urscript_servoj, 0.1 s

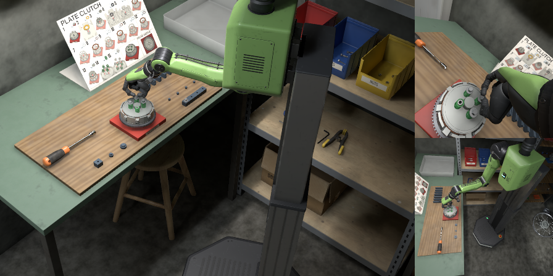R joints 0 12 100 -65 20, 488 -249 967, 0 0 -100, 96 -28 0, 0, tips 14 36 107, 23 55 109, 7 44 70, -10 42 62. Torso joints 931. Base. Camera -66 1304 2317, 13 -71 -69, -98 -21 4
servoj([-0.0005, 0.2055, 1.7507, -1.1316, 0.3518])
rq_move(255)
set_thumb([0.014, 0.036, 0.107])
set_index([0.023, 0.055, 0.109])
set_middle([0.007, 0.044, 0.070])
set_ring([-0.010, 0.042, 0.062])
set_torso([0.931])
set_base([0.000, 0.000, 0.0000])

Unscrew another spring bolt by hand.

servoj([-0.0008, 0.2051, 1.7477, -1.1292, 0.3511])
set_thumb([0.014, 0.045, 0.104])
set_index([0.022, 0.046, 0.105])
set_base([0.000, 0.000, 0.0002])
